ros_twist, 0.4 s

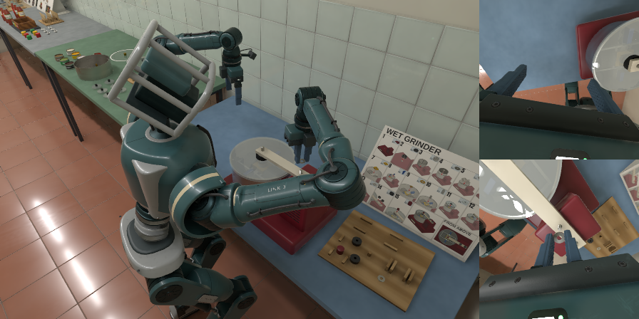R 396 -141 306, 0 0 -100, 97 -26 0, 19. L 364 248 355, -1 1 -100, -18 -98 0, 110. Base. Camera -117 -727 952, 34 68 -65, 88 -48 -4

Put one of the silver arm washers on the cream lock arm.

right_twist: {linear: {x: 0.000, y: -0.001, z: -0.054}, angular: {x: 0.00, y: 0.00, z: 0.00}}
right_gripper: {position: 0.000}
left_twist: {linear: {x: 0.000, y: 0.000, z: 0.000}, angular: {x: 0.00, y: 0.00, z: 0.00}}
left_gripper: {position: 0.110}
cmd_vel: {linear: {x: 0.000, y: 0.000}, angular: {z: 0.000}}
